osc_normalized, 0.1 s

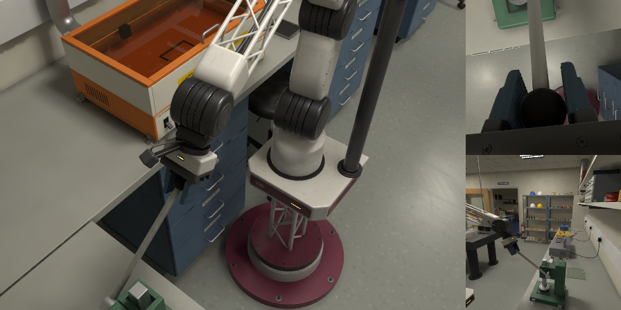R 685 90 1229, 44 0 -90, 0 -100 0, 36. Camera 1088 545 1984, -53 -42 -73, -62 78 0

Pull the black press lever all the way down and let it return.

[0.097, 0.001, 0.098, 0.007, -0.015, 0.001, 1.00]
